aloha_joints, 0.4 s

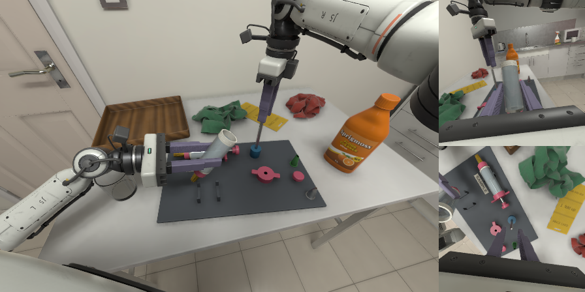R joints 107 -7 -105 33 -66 95 -33, 588 -13 1075, 0 1 -100, 95 -31 0, 33. L joints -5 49 -5 131 -82 39 -44, 421 102 1044, 47 -87 -18, -88 -47 0, 45. Torso joints 389. Base. Head 14 45. Camera 149 19 1361, 68 17 -71, 24 -97 0
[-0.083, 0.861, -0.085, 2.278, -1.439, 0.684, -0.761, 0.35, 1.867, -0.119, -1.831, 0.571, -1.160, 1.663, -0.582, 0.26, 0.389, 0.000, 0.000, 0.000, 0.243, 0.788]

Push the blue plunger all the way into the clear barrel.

[-0.083, 0.861, -0.085, 2.279, -1.438, 0.684, -0.761, 0.27, 1.825, -0.101, -1.844, 0.634, -1.180, 1.602, -0.562, 0.26, 0.390, 0.000, 0.000, 0.000, 0.243, 0.789]
